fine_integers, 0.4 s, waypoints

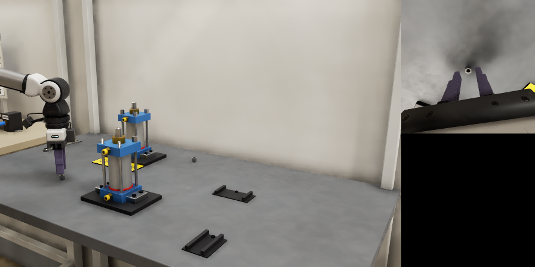R 558 41 38, 0 0 -100, 73 68 0, 30. Base. Camera -179 -897 430, 82 52 -25, 53 -85 0
55762,4071,3836,12555,28782,13,3025,0,0,0

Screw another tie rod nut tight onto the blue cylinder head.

55836,3960,1153,14678,27762,17,3025,-3,-15,0
